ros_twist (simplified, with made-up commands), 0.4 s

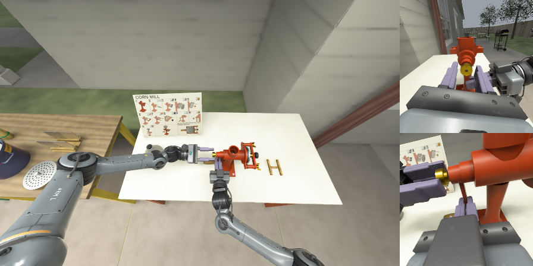R 503 -23 123, 96 20 -19, 21 -98 1, 7. L 503 15 189, 20 -98 0, -95 -20 -23, 40. Base. Camera 227 15 831, 52 12 -85, 22 -98 0

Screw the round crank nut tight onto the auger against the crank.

right_twist: {linear: {x: 0.000, y: 0.000, z: 0.000}, angular: {x: 0.00, y: 0.00, z: 0.00}}
right_gripper: {position: 0.001}
left_twist: {linear: {x: 0.000, y: 0.000, z: 0.001}, angular: {x: -0.39, y: 1.91, z: 0.00}}
left_gripper: {position: 0.040}
cmd_vel: {linear: {x: 0.000, y: 0.000}, angular: {z: 0.000}}
